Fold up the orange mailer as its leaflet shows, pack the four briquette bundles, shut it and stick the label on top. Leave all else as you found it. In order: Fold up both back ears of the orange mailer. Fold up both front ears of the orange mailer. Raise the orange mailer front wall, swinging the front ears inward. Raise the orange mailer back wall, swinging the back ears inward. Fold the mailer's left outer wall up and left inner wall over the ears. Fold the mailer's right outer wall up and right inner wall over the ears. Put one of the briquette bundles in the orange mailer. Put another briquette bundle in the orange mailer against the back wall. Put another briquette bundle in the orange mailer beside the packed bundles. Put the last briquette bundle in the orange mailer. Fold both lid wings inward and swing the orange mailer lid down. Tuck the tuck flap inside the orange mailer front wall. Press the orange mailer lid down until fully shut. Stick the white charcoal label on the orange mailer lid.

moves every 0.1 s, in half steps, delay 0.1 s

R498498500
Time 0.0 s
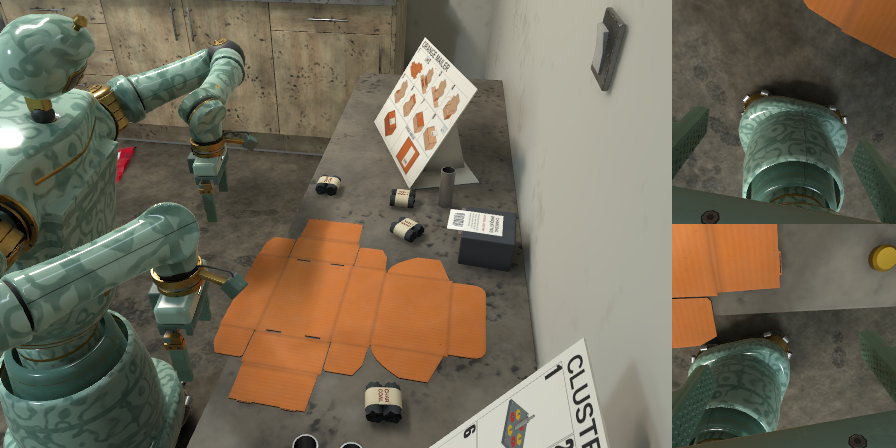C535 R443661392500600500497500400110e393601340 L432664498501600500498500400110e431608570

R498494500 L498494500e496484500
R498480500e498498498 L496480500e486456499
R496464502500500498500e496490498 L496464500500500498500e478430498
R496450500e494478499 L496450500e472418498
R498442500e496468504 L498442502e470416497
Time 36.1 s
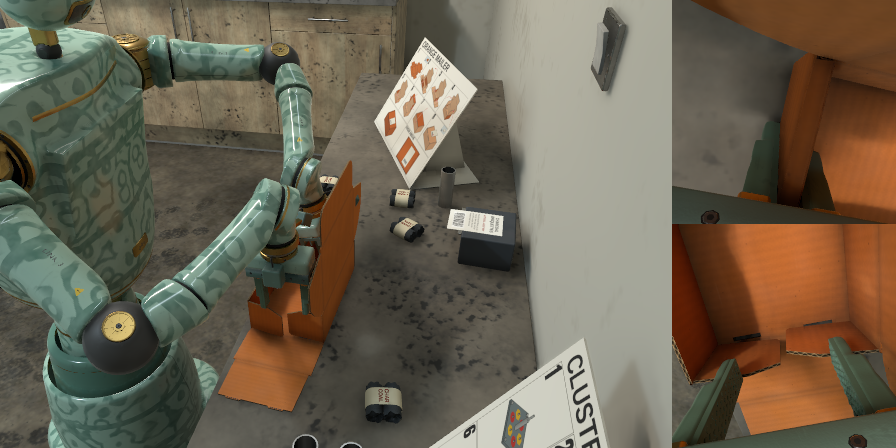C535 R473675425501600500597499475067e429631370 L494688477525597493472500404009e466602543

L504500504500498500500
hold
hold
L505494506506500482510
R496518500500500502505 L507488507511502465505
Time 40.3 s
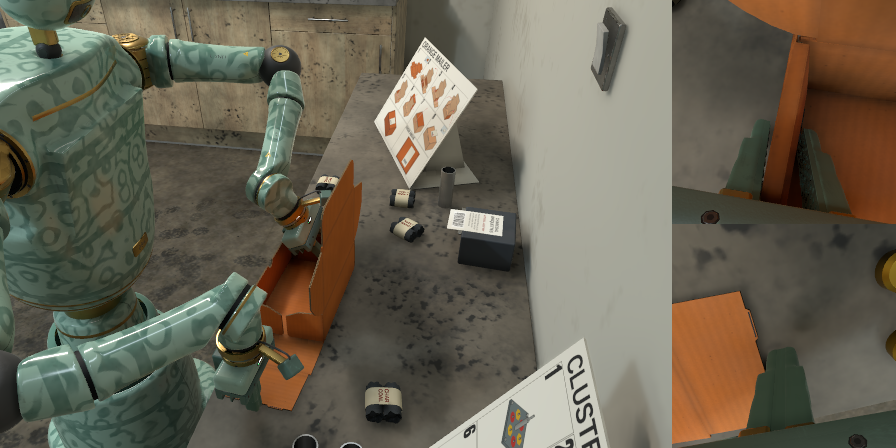C535 R463685381500600500471500404000e402623343 L496686478557582503473522406023e467602536

hold
R499520506
R499538510500498500500
R499536510
R503518510
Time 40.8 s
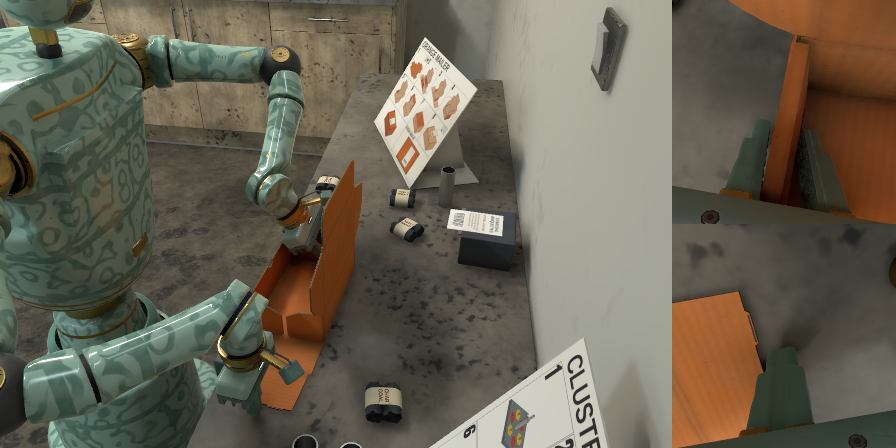C535 R462691383500600500472500404000e402626344 L496686478557582503473522406023e467602536

R503508510
R503500512
R503490510
R501480508
R501462510506500499500
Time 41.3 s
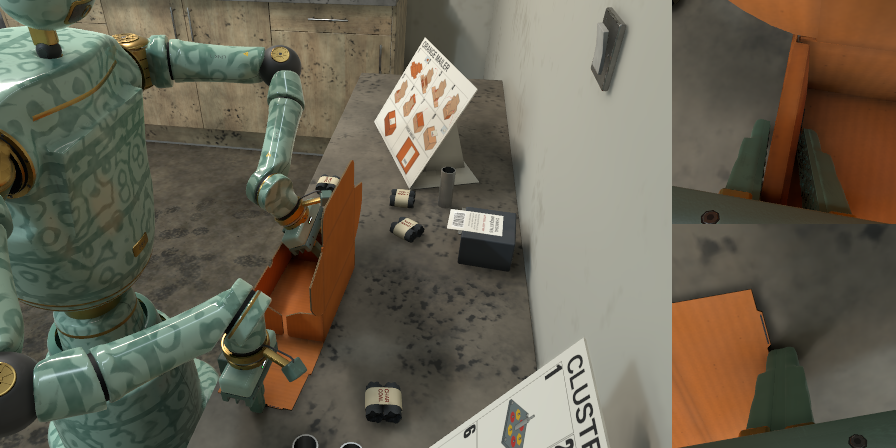C535 R463690385500600500472500404000e404626345 L496686478557582503473522406023e467602536

R503446516516500495500
R508442529527500492500
R511450541535498489500 L502504500503500494500
R514466551541498487500
R515482557545500488500
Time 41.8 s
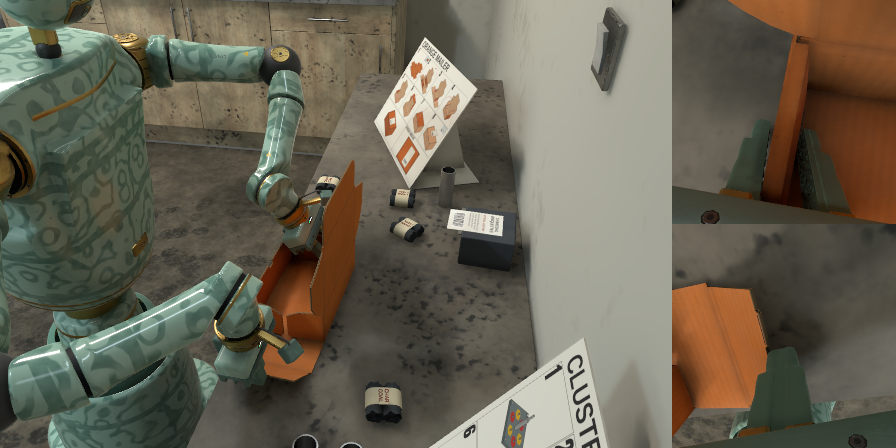C535 R465678392507597523473524407000e400622342 L496686478557582503473522406023e467602537

R514498551541500489500
R512508543533500491500
R513486539521500494500
R512460545508500497510
R514452553500500500500
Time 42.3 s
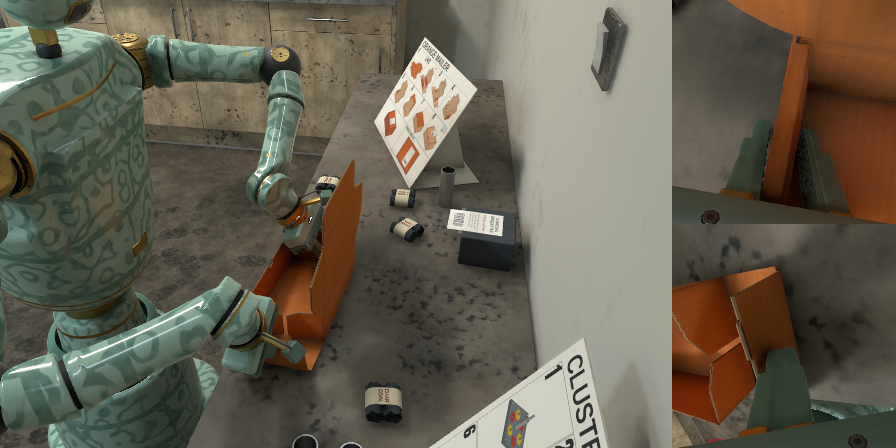C535 R469674403513588545475547415010e399626343 L496686478558582503473522406023e467602537

R513460555496500502530
R512476549496500502500
R511492541496500502530
R511508537498498500500
R513518541504500496500e516528523
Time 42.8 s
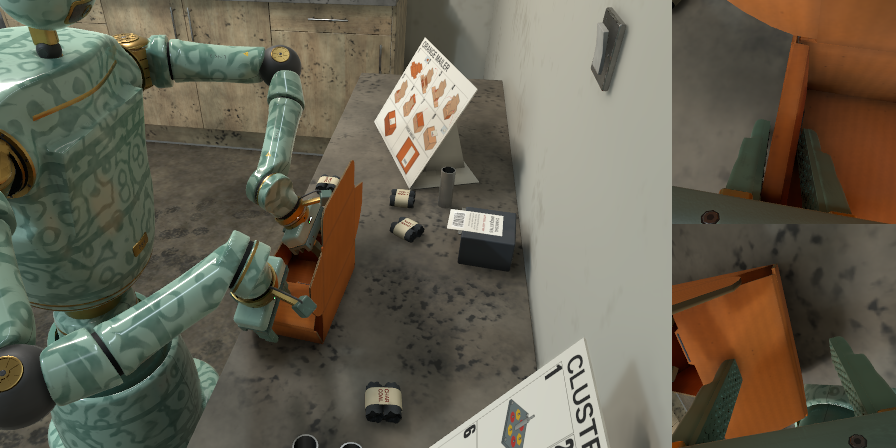C535 R472669415512590542475544414068e408625347 L496686478558582503473522406023e467602537

R514520551511508483500e494544520
R515520559511514471500
R514516553486514471500
R509514541459514482496
R508520525444508495500
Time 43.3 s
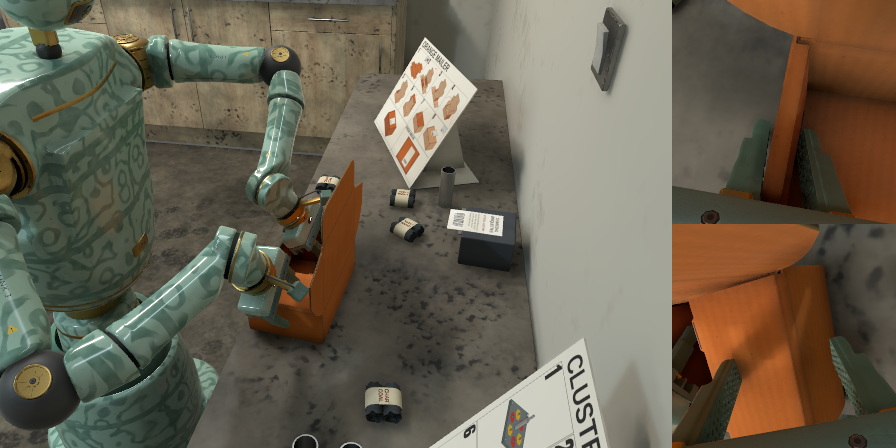C535 R475673427531587538476546415068e409634353 L496686478558582502473522406023e467602537

R505530508443504507492
R504536496449500512500
R503536490459500513492
R503540488471500508500
R503546488484500505491
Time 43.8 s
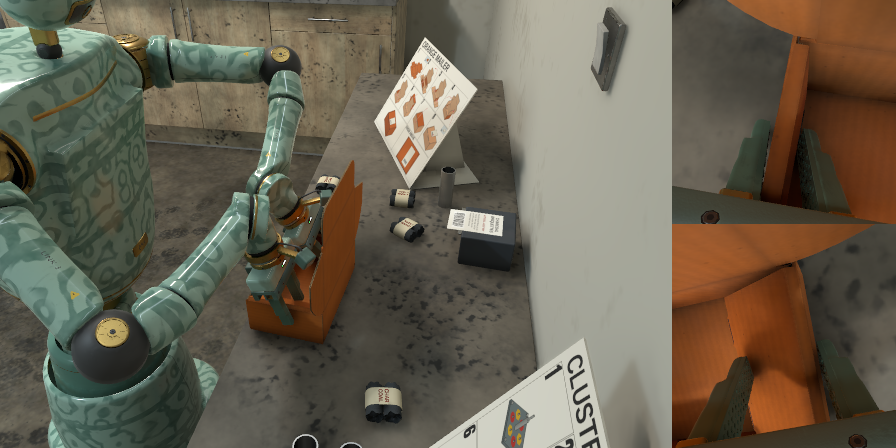C535 R477682428526596496472503404050e427632368 L496686478558582503473522406023e467602537

R501544488
R501534488498500500489
R497520486500500500500
R495510488500500500490
R497500486500500500480
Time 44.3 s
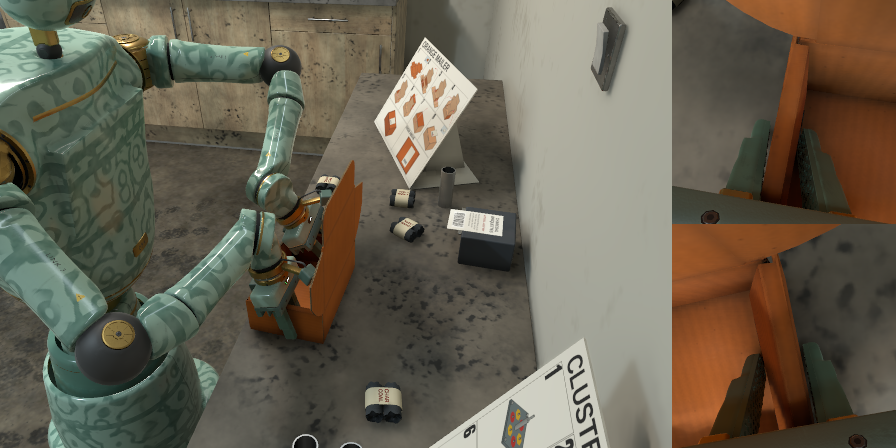C535 R476689425525597492472500404021e425635369 L496686478558582503473522406023e467602537

R497498486500500500479
R499498492
hold
R498498496
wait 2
R501492494489498487510
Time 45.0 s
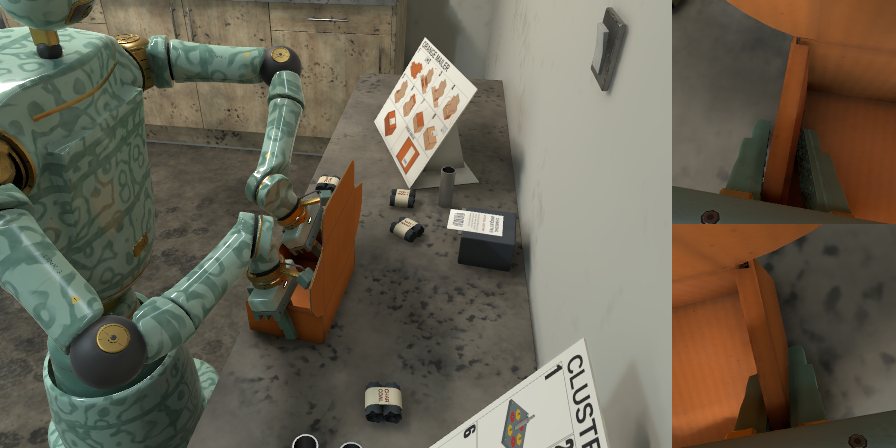C535 R476689424525597492472499404009e424634367 L496686478558582503473522406023e467602536

R501486492474496476505
R503484492467496469500
R503484492467496469507
R503488490470496477500
R503496490477498486503
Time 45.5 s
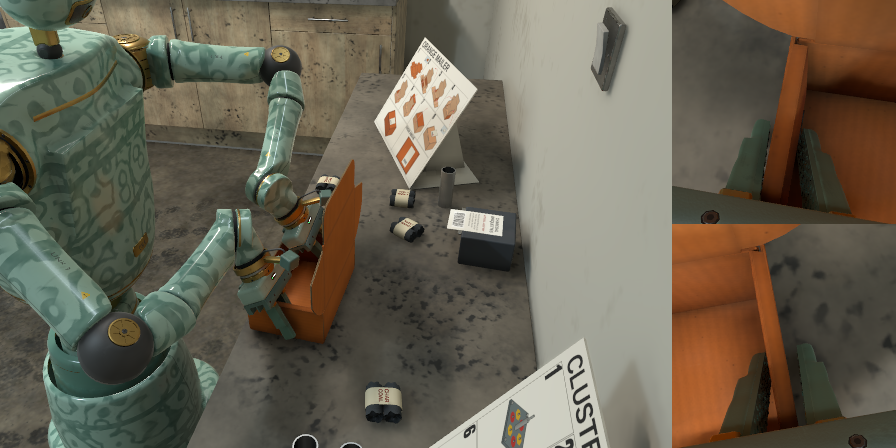C535 R476686422545585473473484405022e425635370 L496686477558582502473522406023e467602537

R507504493485500493500
R504510494
R504516494
R504520494
hold
